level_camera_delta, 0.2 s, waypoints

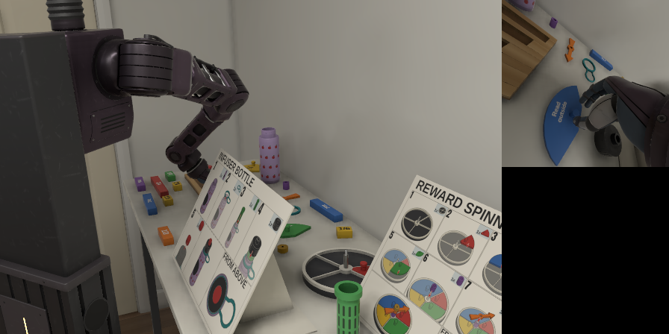R -119 545 1340, 1 100 0, 100 -1 9, 25, tips 13 21 105, 20 58 105, 5 58 105, -8 34 55, -17 32 50. Base. Camera 596, -2 31 95, 100 5 0

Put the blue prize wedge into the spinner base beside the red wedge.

R500503500500500500501t500499500i500500500m500500500l500500500 B500500500
